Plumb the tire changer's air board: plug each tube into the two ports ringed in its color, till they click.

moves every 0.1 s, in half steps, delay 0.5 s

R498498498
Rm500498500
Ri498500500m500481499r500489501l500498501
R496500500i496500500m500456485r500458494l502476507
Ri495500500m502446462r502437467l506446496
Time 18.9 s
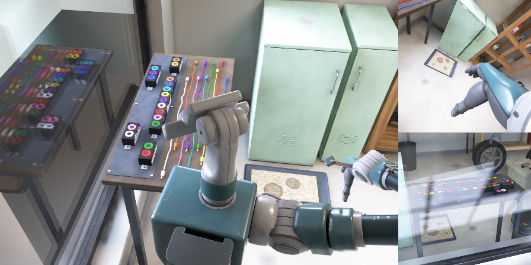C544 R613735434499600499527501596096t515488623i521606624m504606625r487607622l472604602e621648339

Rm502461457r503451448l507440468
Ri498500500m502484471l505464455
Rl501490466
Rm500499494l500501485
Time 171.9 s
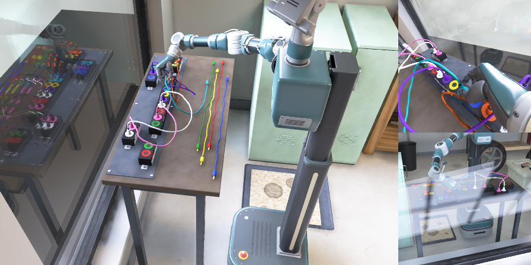C544 R458766610519569430404498473000t517537624i518560626m507545563r489543555l478542551e541713614

hold
R506500495t501520492i504479491
R506504495i504479492
R506508497t501517493i503481493
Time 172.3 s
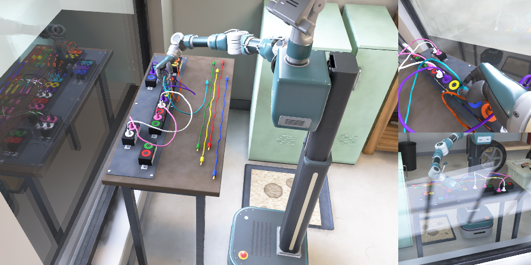C544 R458766610519569430404499472000t516537624i516560625m507545563r489543555l478542551e541713614

R506514497t501522491i503477490
R506518495t502526488i504472487
R506522495t502529486i503469484
R505526493t502533483i501466481
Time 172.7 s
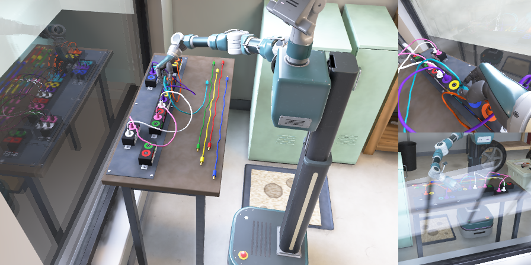C544 R458766610519569430404499472000t516537624i516560625m507545563r489543555l478542551e541713615

R506530495t503535480i505462478
R508530495t503537479i507461477
Ri507461477
hold
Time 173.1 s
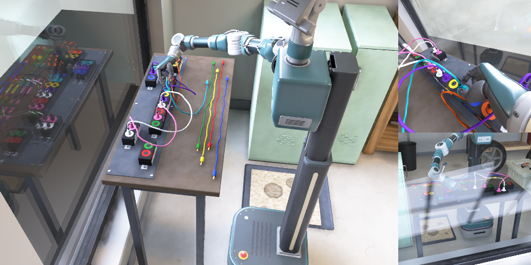C544 R459767610518569430404498473000t518538624i522560626m507545563r489543555l478542551e541714614

hold
hold
hold
R509528493
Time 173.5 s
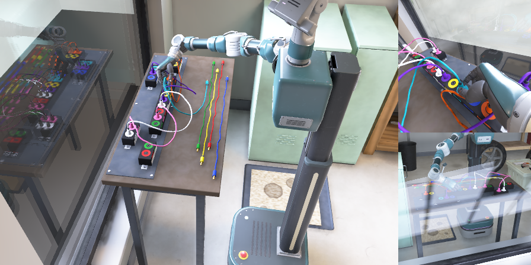C544 R459768611518569430404497473000t520539623i516560625m507545563r489543555l478542551e538714612

R510534495
R509534493
hold
Rt498531482i507465480
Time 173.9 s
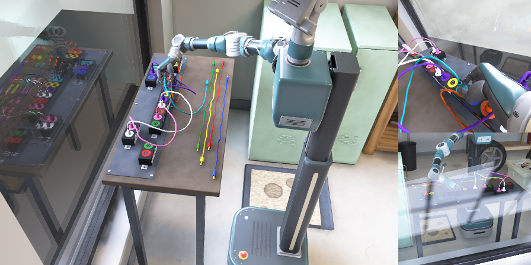C544 R459769611517569430404497473000t522540623i516560625m507545563r489543555l478542551e539715612

Rt501526485i506468481
Rt502527484i507467480r500500501
Rt502528483i507466479
R511522487t502528484
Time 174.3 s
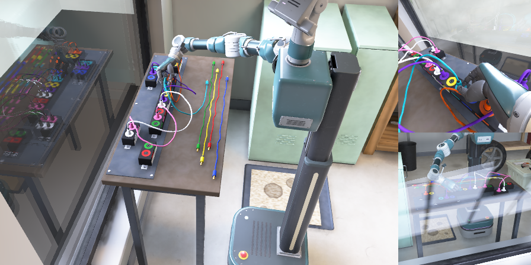C544 R459770612517569430404497473000t523542622i516557624m507545563r489543555l478542551e537715611

R507512491500498498500t501519490i505475487m500499503r500499502l500499501
R506498495500500500500t498499499i501494497r500499504l501498505
R503486492508500501500t497485503i499508501m499499509r500498505l500499505
R505474487516500502500t497482503i499510501m499499505r500498507l501499504
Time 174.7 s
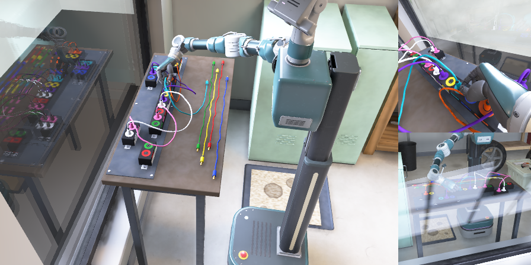C544 R458770612517569430404497474000t518546621i517556624m507545563r490543556l478542551e538715612

R507466485522500504500t497482503i498510502l500500502
R507464485524500504500t498488502i499505501m500500502r500499503l500500502
R502464484524500504500t499493501r500500502l500500502
R502466484522500504500t500501500m500500502
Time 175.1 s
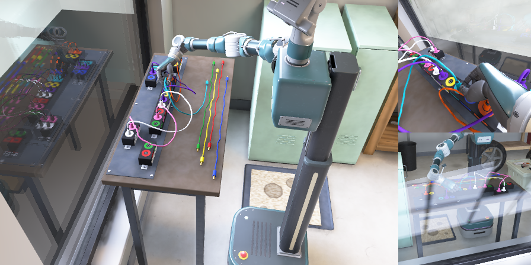C544 R458770612516570430404497474000t518544621i516555624m507544565r490542559l478540554e538715612

R503478490517500504500t501505500m500500502
Ri500499500m500500502l501500501
hold
Rm500500501l501499501
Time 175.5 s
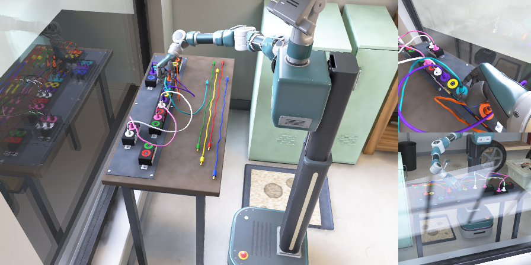C544 R459764610515580443404499473016t514524625i515565626m506544571r490540565l478540557e549711619

R502498496
hold
R502498496506500501500t500507500i501494500
R504498496518500504500e511482509
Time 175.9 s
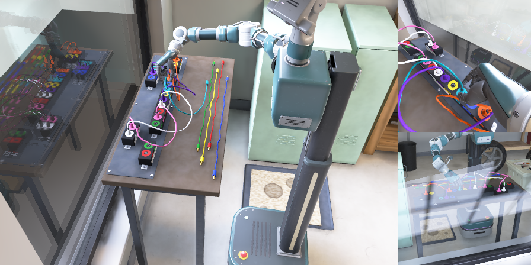C544 R459761609513586451404500473012t515528625i515566626m506543573r490540566l478540559e554707622

R503496494527500507500t500507500i500494500
R503494492531500509500t500506498i500494498r500500499
R503498492531500509500t501516494i502484494m500500498r500500497l500500498
R503498492531500509500t500501500i500499500m500500501r500500499l500501500
R503496492531500507500t500499500m500500501l500500501
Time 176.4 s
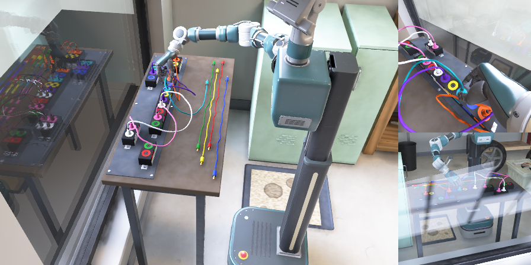C544 R459761609513586451404500473009t515530625i515564626m506543574r490540567l479539560e554707623

R503498492533502507500t501510496i502489496m500500499r500500499l500500499
R503500494525502508500t502520492i504479491m500500497r500500497l500500497
R502498496513500505500t502518493i504482492m500500497l501500497
Rt502517494i503483493m500500497r500500497l501501498
